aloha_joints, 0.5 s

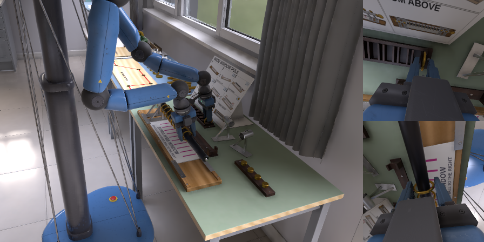R joints 1 -19 114 2 -83 90, 362 -212 105, 21 3 -98, -98 1 -21, 50. L joints -25 28 48 -5 -65 26, 579 5 51, 21 0 -98, 0 -100 0, 22. Torso joints 763. Base. Camera -132 -1263 781, 36 81 -46, 92 -38 4
[-0.433, 0.482, 0.841, -0.092, -1.135, 0.462, 0.23, 0.011, -0.338, 1.993, 0.031, -1.442, 1.567, 0.53, 0.763, 0.000, 0.000, 0.000]

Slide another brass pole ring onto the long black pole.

[-0.432, 0.485, 0.835, -0.090, -1.133, 0.463, 0.00, 0.008, -0.335, 1.981, 0.027, -1.436, 1.570, 0.68, 0.763, 0.000, 0.000, 0.000]
